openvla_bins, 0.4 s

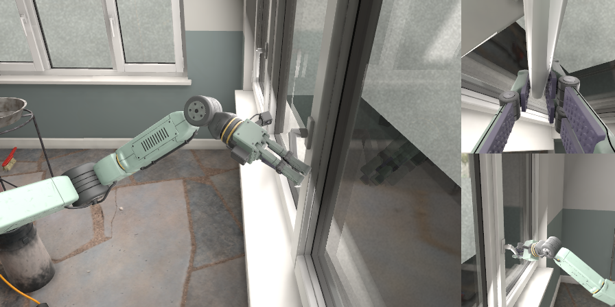R 135 43 646, 80 56 -23, 3 -41 -91, 16. Camera 1366, 1 -87 -49

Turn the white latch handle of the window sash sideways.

129 114 111 68 126 127 2
